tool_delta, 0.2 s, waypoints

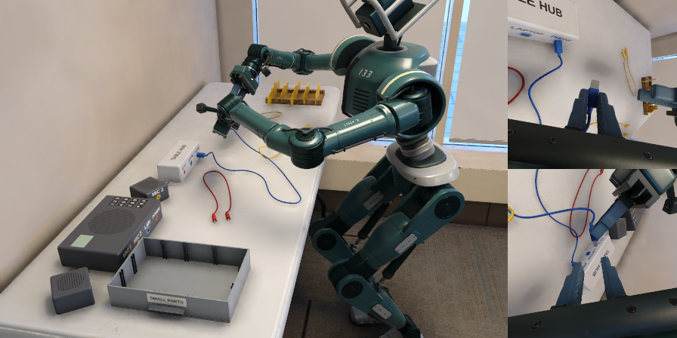R -96 587 1607, -45 65 -61, -38 -76 -53, 26. L -120 634 1522, -16 62 77, 45 -65 61, 14. Base. Camera 1525, -2 46 89, 100 4 0

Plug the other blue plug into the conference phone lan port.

R500500500 L500500500500500500486 B510527501
